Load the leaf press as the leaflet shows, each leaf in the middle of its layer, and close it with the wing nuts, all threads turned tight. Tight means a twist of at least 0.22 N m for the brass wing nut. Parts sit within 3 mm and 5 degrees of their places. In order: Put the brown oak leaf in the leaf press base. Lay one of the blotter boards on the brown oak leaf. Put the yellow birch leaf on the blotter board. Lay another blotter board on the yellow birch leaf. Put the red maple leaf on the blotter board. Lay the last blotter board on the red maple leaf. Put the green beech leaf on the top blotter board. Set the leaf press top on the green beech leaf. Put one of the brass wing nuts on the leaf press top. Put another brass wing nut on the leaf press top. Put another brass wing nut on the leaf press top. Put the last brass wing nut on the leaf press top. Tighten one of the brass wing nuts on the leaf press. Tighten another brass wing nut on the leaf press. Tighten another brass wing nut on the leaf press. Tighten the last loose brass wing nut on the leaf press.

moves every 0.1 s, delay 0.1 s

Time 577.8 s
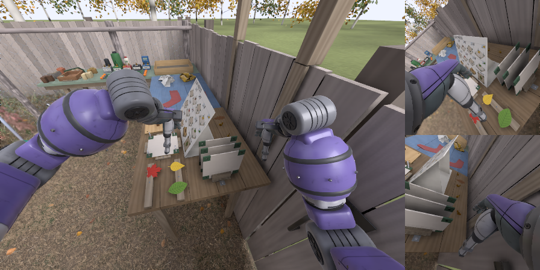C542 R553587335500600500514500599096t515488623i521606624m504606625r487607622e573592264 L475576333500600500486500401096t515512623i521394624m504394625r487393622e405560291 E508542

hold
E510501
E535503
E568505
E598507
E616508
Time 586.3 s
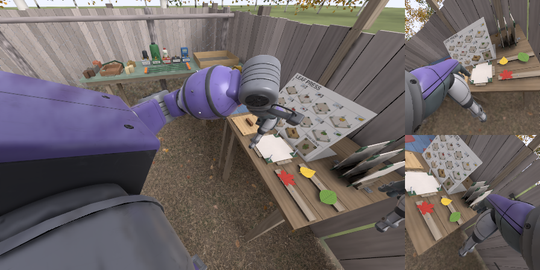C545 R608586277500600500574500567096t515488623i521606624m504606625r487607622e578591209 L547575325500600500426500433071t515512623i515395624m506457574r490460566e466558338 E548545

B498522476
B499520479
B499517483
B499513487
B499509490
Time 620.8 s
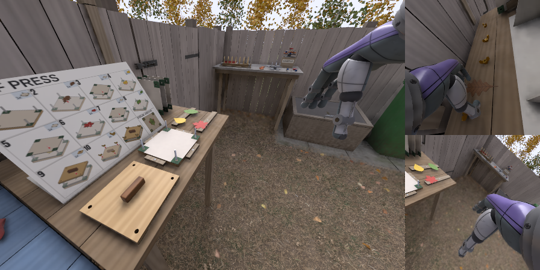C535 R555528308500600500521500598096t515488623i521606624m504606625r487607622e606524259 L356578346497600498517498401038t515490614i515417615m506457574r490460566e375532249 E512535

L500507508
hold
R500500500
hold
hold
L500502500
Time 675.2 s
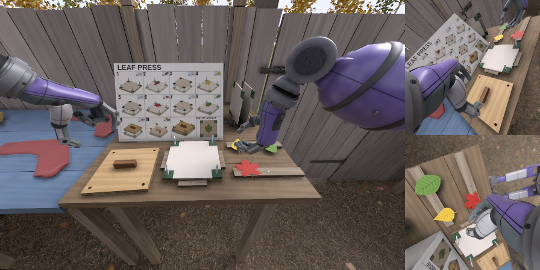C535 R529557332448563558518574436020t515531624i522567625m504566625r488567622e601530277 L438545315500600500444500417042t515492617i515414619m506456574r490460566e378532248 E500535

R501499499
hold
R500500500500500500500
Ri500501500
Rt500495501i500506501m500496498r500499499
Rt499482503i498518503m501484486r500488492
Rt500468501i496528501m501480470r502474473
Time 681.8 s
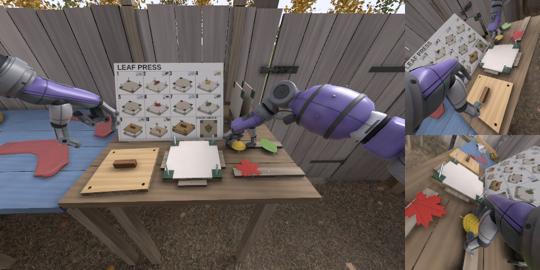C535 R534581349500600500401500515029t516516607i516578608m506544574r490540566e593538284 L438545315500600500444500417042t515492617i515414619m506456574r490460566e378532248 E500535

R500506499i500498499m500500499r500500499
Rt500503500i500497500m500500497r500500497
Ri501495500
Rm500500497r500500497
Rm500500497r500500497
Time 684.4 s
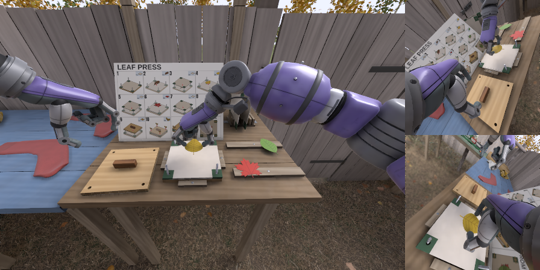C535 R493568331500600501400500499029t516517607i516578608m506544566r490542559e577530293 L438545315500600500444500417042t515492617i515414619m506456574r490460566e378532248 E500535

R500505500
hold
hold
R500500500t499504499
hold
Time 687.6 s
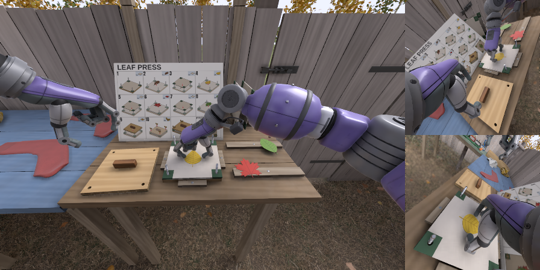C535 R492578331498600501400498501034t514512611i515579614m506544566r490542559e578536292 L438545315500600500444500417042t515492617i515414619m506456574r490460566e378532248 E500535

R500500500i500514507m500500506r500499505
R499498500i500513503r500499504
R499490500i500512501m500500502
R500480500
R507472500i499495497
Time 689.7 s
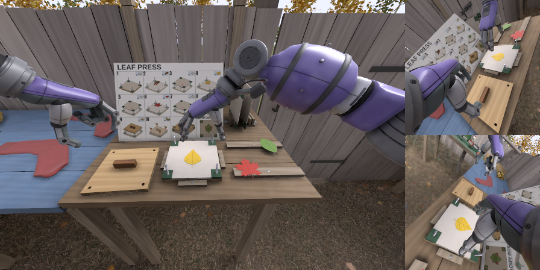C535 R500557331499600501400499501096t515488623i521606624m504602626r488598623e582526291 L438545315500600500444500417042t515492617i515414619m506456574r490460566e378532248 E500535

R502500500501500500500t499503501i500493501m500497500r500500499
R511498503507499501500t499508501i500488501m500489500r500491499
R521496506513498503500t500511501i500486501m500488500r500489500
R527495507516497505500t500512500i500488500m500489500r500488500
R528495507517497505500t500511500i500488500m500488500r500488500
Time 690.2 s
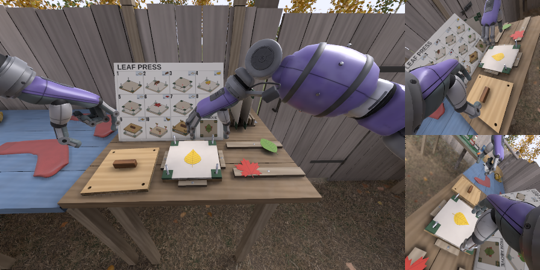C535 R506556333496599514400496499080t515498625i521592625m504594625r488594622e587527288 L438545315500600500444500417042t515492617i515414619m506456574r490460566e378532248 E500535

R528496507517497504500t500512500i500489500m500488500r500488500
R528496507517497504500t500513500i500489500m500488500r500488500
R528497508517497505500t500511500i500495500m500495500r500495500
R528498509517497505500t500503500i500496500m500495500r500495500e525508476
R526502510517497504500t500503500m500496500
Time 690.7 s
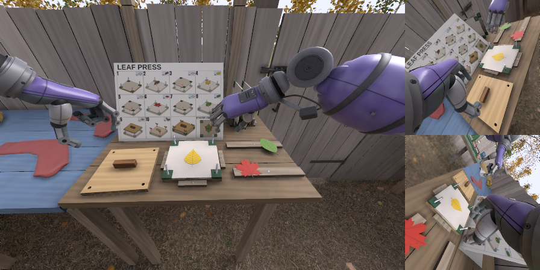C535 R519554338487590541401490491048t515515624i521577625m504579626r488578622e602532277 L438545315500600500444500417042t515492617i515414619m506456574r490460566e378532248 E500535

R525504511517497504500i500498500m500498500
R525506513517497505500t501515498i500491499m500496499
R526508514517497505500t500502500i500499500m500499500
R524509514517497504500i500502500
R524509515517497504500m500501500
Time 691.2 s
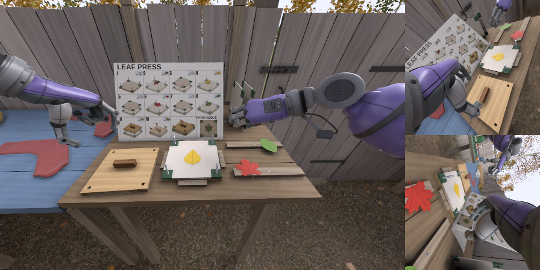C535 R534556346476569568403485481035t515523624i521571625m504574625r488575622e612538264 L438545315500600500444500417042t515492617i515414619m506456574r490460566e378531248 E500535

R524510515518497505500
R525511516518497505500
R524511517517497504500
R522509519516497503500
R517508525513498503500
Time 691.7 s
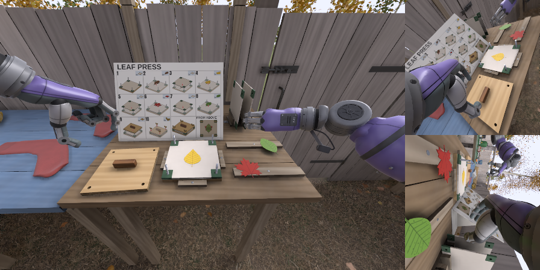C535 R546560355467543584406485471041t515519624i521575625m504575625r488575622e615548257 L438545315500600500444500417042t515492617i515414619m506456574r490460566e378531248 E500535

R511506530509498502500
R505503531506499501500
R502501527
R500499516
hold
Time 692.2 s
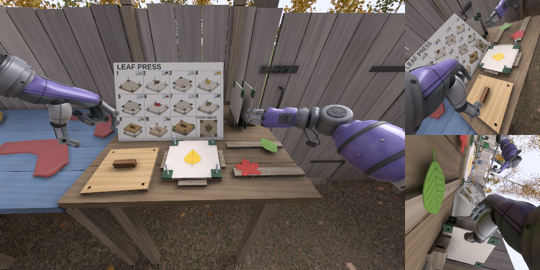C535 R551561369463531588407486466041t515519624i521575625m504575625r488575622e607556265 L438545315500600500444500417042t515492617i515414619m506456574r490460566e378531248 E500535

hold
hold
R500501511
R500501522
R499501525
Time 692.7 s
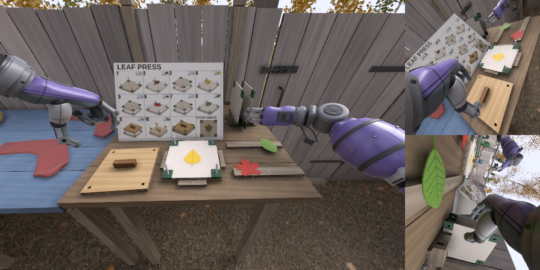C535 R551561373464531588407486467041t515519624i521575625m504575625r488575622e605556268 L438545315500600500444500417042t515492617i515414619m506456574r490460566e378531248 E500535

R500500520500500500500
R500500512
hold
hold
hold
Rt500516500i501493501m500491500r500491500
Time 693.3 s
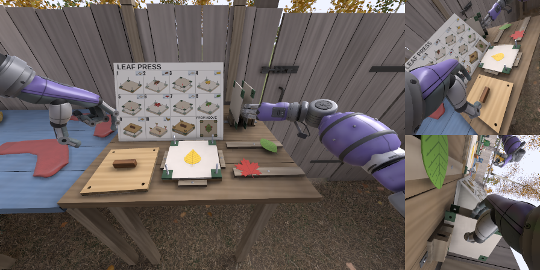C535 R550562380463531588407486466041t515519624i521575625m504575625r488575622e598555276 L438545315500600500444500417042t515492617i515414619m506456574r490460566e378531248 E500535

Rt501525496i501487498
Rt503531492i501486497
Rt505529489i500486496
Rt505522490i499488496
Rt505523487i499487496
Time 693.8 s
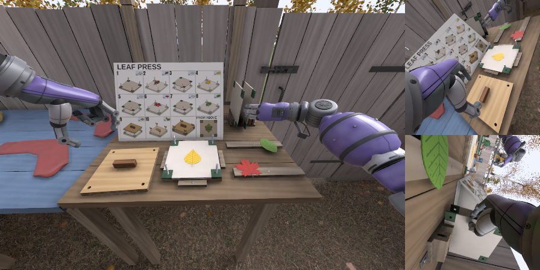C535 R550562380464531588407486467003t517547619i522563624m504566625r488567622e598555276 L438545315500600500444500417042t515492617i515414619m506456574r490460566e378531248 E500535

Rt505525483
Rt506526480
Rt506526479r499498499
Ri498484494m500498500r499496499
Rt505523481i498483494m500496500r500494498
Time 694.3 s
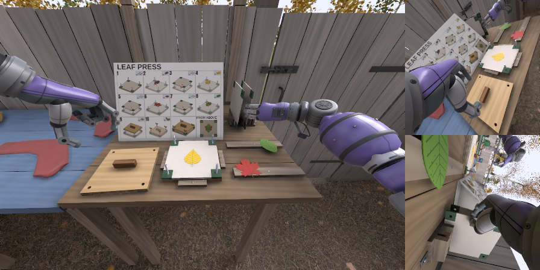C535 R550562380464531588407486466000t519556616i523566625m504568626r487569622e598555276 L438545315500600500444500417042t515492617i515414619m506456574r490460566e378531248 E500535

hold
R500498500
R500492500
R500485499
R500481497
R500481493
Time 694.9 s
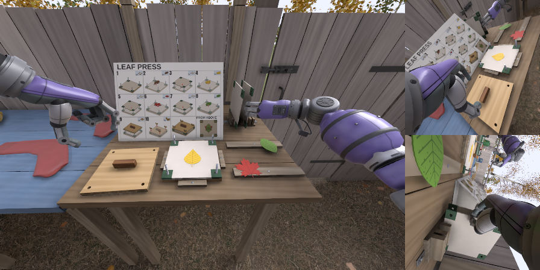C535 R551559380464532588407486466000t519557616i522566625m504567626r487568622e598554276 L438545315500600500444500417042t515492617i515414619m506456574r490460566e378531248 E500535

R500482485
R500485476
R502490464
R502495455500500501500
R501496449
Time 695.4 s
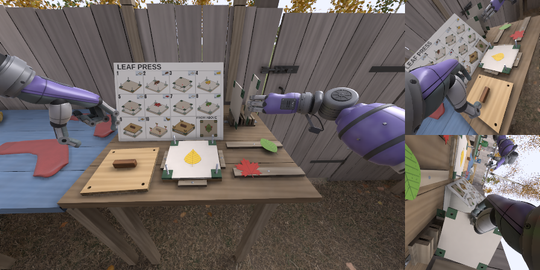C535 R551551370464531588407486467000t520559614i522568625m504567626r487567621e607551268 L438545315500600500444500417042t515492617i515414619m506456574r490460566e378531248 E500535

R501495446
R501495445
R500496447501499499500
R498497459504496497500
R496497473507493494500
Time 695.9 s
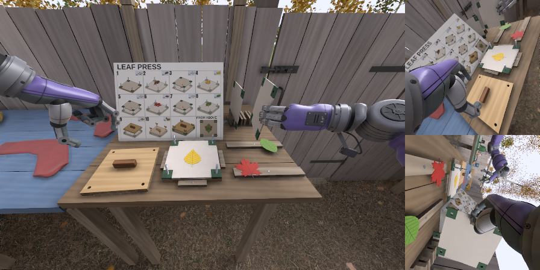C535 R551548341464531588407486467000t520560614i522568625m504567627r487567621e622545243 L438545315500600500444500417042t515492617i515414619m506456574r490460566e378531248 E500535

R495498485509491491500
R494498492510489489500e499498504
R493498495511488489500
R493498496512489489500
R493499496511489489500
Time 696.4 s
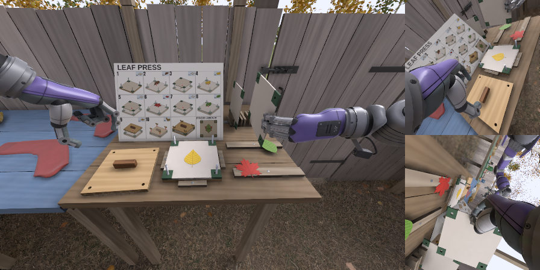C535 R548547333455524586412505453000t521560613i522568625m504567627r487567621e623542240 L438545315500600500444500417042t515492617i515414619m506456574r490460566e378532248 E500535

R493498496511489489500
R492498495512489489500
R492497495512489489500
R493497495511489489500
R493497496511489489500
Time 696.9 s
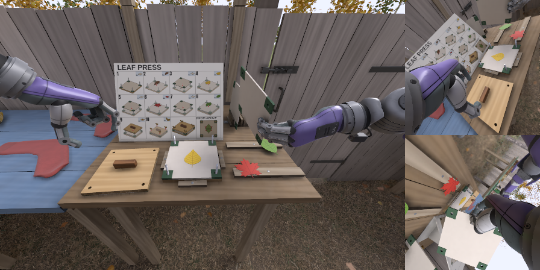C535 R544546330441516579429536440000t521560613i522569626m504567627r487567621e621544245 L438545315500600500444500417042t515492617i515414619m506456574r490460566e378532248 E500535

R492498496511489489500
R492498496512489489500
R493498496511490489500
R492497495511489489500
R491498496512489489500
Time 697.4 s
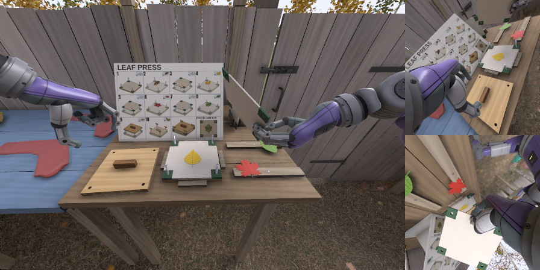C535 R540545327430514570449559437000t521560613i522569626m504567627r487567621e619545250 L438545315500600500444500417042t515492617i515414619m506456574r490460566e378532248 E500535

R490500498512489489500
R489502500511489489500
R486504503511489489500
R483507505511490489500
R482509507511490489500
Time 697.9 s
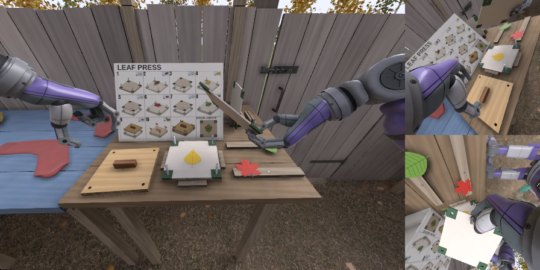C535 R534545326420516557477580445000t521560613i522569626m504567627r487567621e615545259 L438545315500600500444500417042t515492617i515414619m506456574r490460566e378532248 E500535

R480510508512489489500
R480511509512489489500
R479511509511489489500
R480511509511490489500
R479511509511490489500e486497517
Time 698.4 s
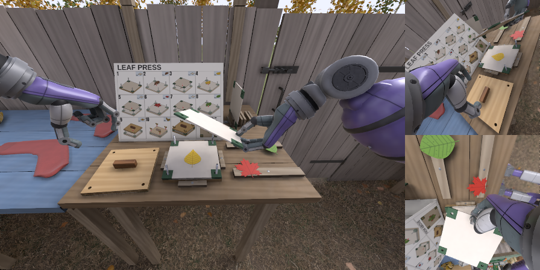C535 R522551330413523543507593464000t521560613i522569626m504567627r487567621e607546270 L438545315500600500444500417042t515492617i515414619m506456574r490460566e378532248 E500535

R479511508511490489500
R480510508511490490500
R482509508510490491500
R489506505507494494500
hold
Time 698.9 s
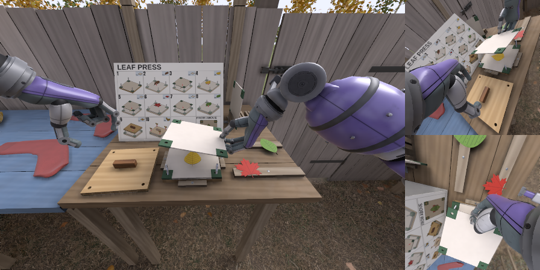C535 R512556334411532532528595484000t521560613i522569626m504567627r487567621e598545279 L438545315500600500444500417042t515492617i515414619m506456574r490460566e378532248 E500535

R500500499
hold
hold
hold
R498505500503499496500
R497511500505499491500
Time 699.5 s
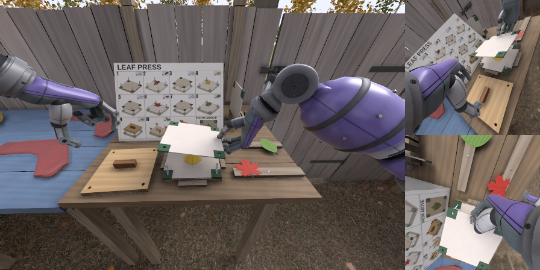C535 R510557334411534531532594489000t521560613i522569626m504567627r487567621e597545279 L438545315500600500444500417042t515492617i515414619m506456574r490460566e378532248 E500535

R495512500506499490500
R496511500505499491500
R498507500503499494500
hold
hold
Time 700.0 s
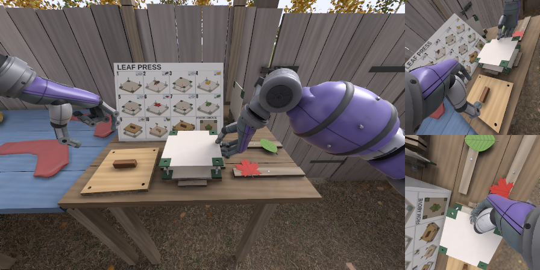C535 R509563334416544532546589498000t521561613i522569626m504567627r487567621e595545282 L438545315500600500444500417042t515492617i515414619m506456574r490460566e378532248 E500535

hold
R500501500
R500502499501500500500
R500504499
R500505500
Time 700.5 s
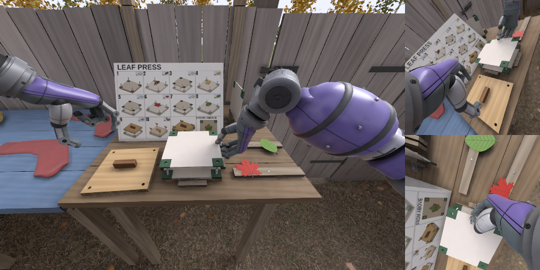C535 R509564334417544533547588499000t521561613i522569626m504567627r487567621e595545281 L438545315500600500444500417042t515492617i515414619m506456574r490460566e378532248 E500535

R500506500
R500506500
R500506500500500499500
R499506500500500498500
R499505500500500496500
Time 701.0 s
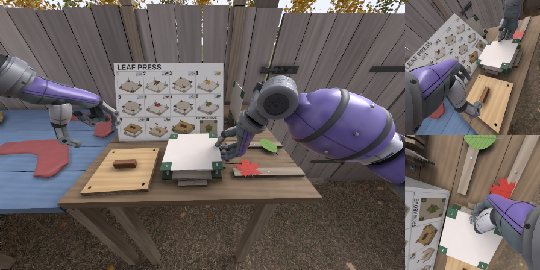C535 R509567334417545533547588499000t521561613i522569626m504567627r487567621e595546281 L438545315500600500444500417042t515492617i515414619m506456574r490460566e378532248 E500535

R499504500500500496500
R499504500500500496500
R499505499500500497500
R500503500500500498500
R500501500m500499498r501500500
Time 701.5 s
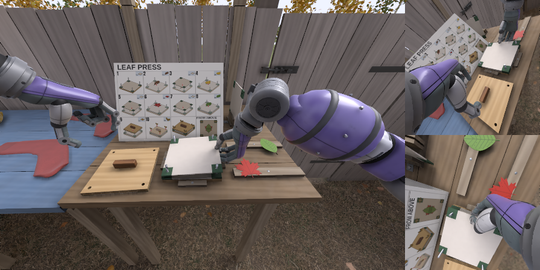C535 R508569334420550533553585499000t521561613i522569626m504567627r487567621e593546283 L438545315500600500444500417042t515492617i515414619m506456574r490460566e378532248 E500535

Rm500499497r501500501
hold
Rt496497502i500499500m500498497
Rt493477509m500496497r500497499
Rt493474509i500499500m500495497r500496499
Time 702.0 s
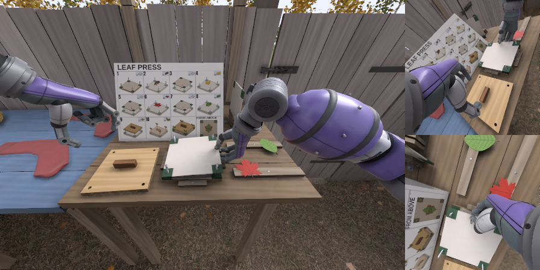C535 R508569334420551533554584499000t521561613i522570626m504567625r488568622e593546283 L438545315500600500444500417042t515492617i515414619m506456574r490460566e378532248 E500535

Rt495473508m500495500r500499499
Rt499487503m500499502r500501500
Rt502501499m500502502
Rt503508498m500504502
Rt503508498
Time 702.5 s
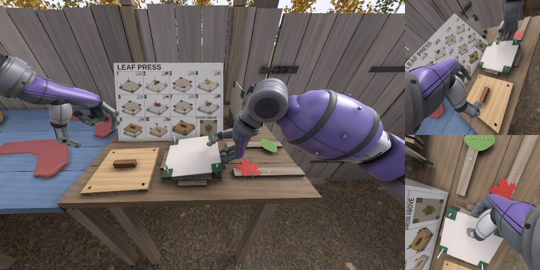C535 R508570334420551533554584499019t515532623i522569626m504564625r488566621e593546283 L438545315500600500444500417042t515492617i515414619m506456574r490460566e378532248 E500535

Rt502505499
Rm500502500
hold
Rm500503499
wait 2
R503500500m500503502
R505499501
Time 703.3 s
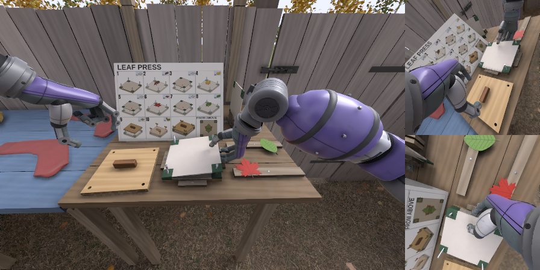C535 R508570334420551533554584499012t518541621i522569626m504566624r488566622e593546283 L438545315500600500444500417042t515492617i515414619m506456574r490460566e378532248 E500535

R508499502m500502503
R510499503
R510499503m500498500
R510498503m500498498
R509497504m500498498
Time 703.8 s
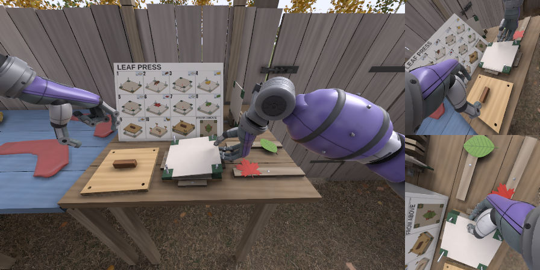C535 R512569335420551533554584499013t518541621i522569626m504568627r488566622e595545281 L438545315500600500444500417042t515492617i515414619m506456574r490460566e378532248 E500535

R509495504
R509490503
R510485502500501500500t499498501
R510487500497505501500t498495502
R508492498494511502500t498493503
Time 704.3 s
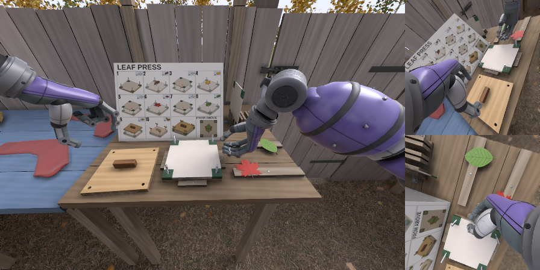C535 R518565337420551533553584499012t518540621i522569626m504566625r488566622e598543279 L438545315500600500444500417042t515492617i515414619m506456574r490460566e378532248 E500535

R507495496492514502500
R507495496492515502500t499496502
R507495496492515502500
R507495496492515502500
R507495496492514502500t500499500
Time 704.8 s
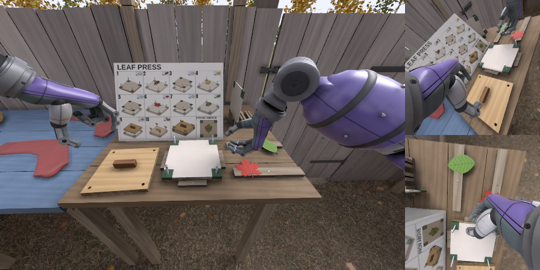C535 R522562336427553543548585478020t515533624i522569626m504566625r488566622e598541279 L438545315500600500444500417042t515492617i515414619m506456574r490460566e378532248 E500535

R506495496492514503500
R507495496492514503500
R507495496492515502500
R507495496492515502500
R506495496491514502500
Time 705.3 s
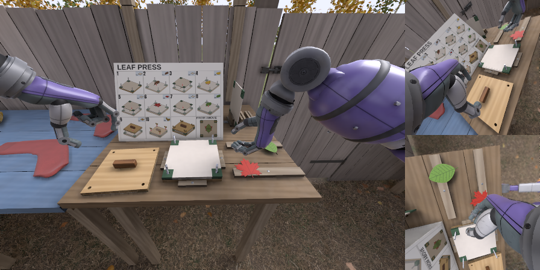C535 R526559334439557555533581452021t515531624i522569626m504566625r488566622e598539279 L438545315500600500444500417042t515492617i515414619m506456574r490460566e378532248 E500535

R507495496491514502500
R506495497492514502500
R504497498495510502500
R502499499
hold
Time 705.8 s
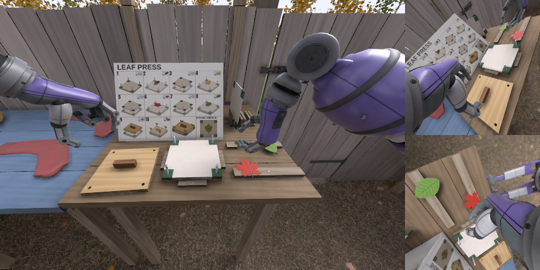C535 R530557332451563560516574435021t515531624i522569626m504566625r488566622e598538280 L438545315500600500444500417042t515492617i515414619m506456574r490460566e378532248 E500535

R500500500500500500500
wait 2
Rt500497501i500504501m500498499
Rt499486502i498515502m500487489r500493497
Rt500470502i496527501m501481473r501477479
Rt500464498i495530497m502481458r502473458
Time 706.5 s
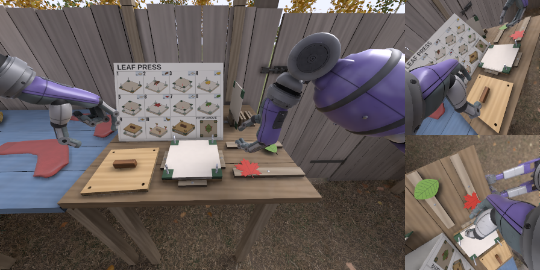C535 R530557332451563560516574435031t515523626i521580628m504557618r488561619e599538279 L438545315500600500444500417042t515492617i515414619m506456574r490460566e378532248 E500535

Rt500471496i495520495m502491466r501485455
Rm501497482r500497469
Rm500499494r501501489
Rm500501496r500501495
hold
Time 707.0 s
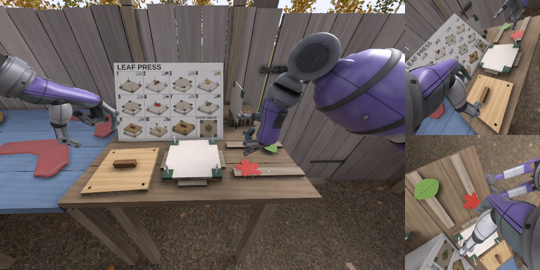C535 R530557332451563560516574435069t515488623i515601625m506542577r490539569e599538280 L438545315500600500444500417042t515492617i515414619m506456574r490460566e378532248 E500535

R500501499498504500500t501505501i500495500m500501498e499496501
R500502499494510501500t501511501i500490500
R500503499491515503500t500513501i500491500
R500504499490516503500t500511498i500495498
R500504499490516502500t500511492i500493490
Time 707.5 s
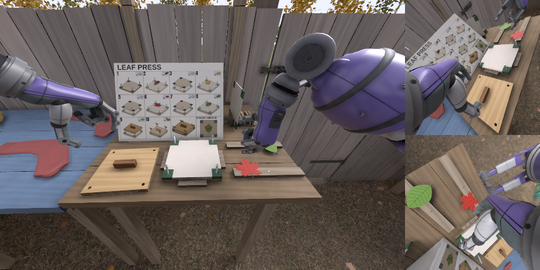C535 R530558332459568561503568426052t515500624i515590626m506544575r490540566e598537280 L438545315500600500444500417042t515492617i515414619m506456574r490460566e378532248 E500535

R500503499490516502500t500513484i500489483
R500503499490516503500t501510485i501490484
R500504499490516503500t501510490i502491491
R500504499490517502500t500507497i500498500
R500504499490516502500t500504499i500497499m500500499r500500499
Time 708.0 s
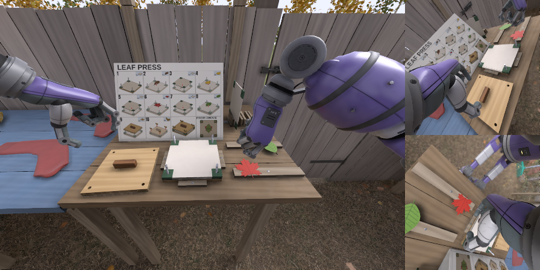C535 R531560331474578557476552418026t517518607i517575608m506544575r490540566e596538282 L438545315500600500444500417042t515492617i515414619m506456574r490460566e378532248 E500535

R500503499490516503500t500500499i500498499m500500499r501500500
R501504499490516503500t501502499i501495499m500499500
R501504500490516502500m500500501
R500504500490517502500t500503500
R500503500491517502500
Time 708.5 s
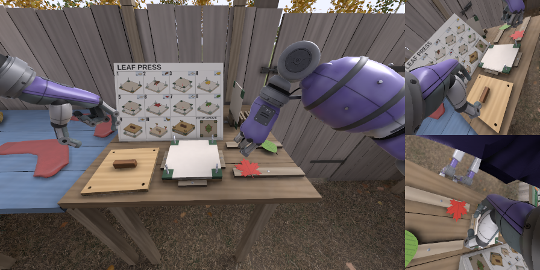C535 R532563330487587548449535421020t517522606i517570608m506543574r491540566e595539282 L438545315500600500444500417042t515492617i515414619m506456574r490460566e378532248 E500535

R500503500491516503500i500497499m500500499r499500499
R501504500490516503500i500499500r499500500
R501504500490516503500t500501500i500498500
R501504499490516502500i500501500
R501504500490516502500i500501500m500500501
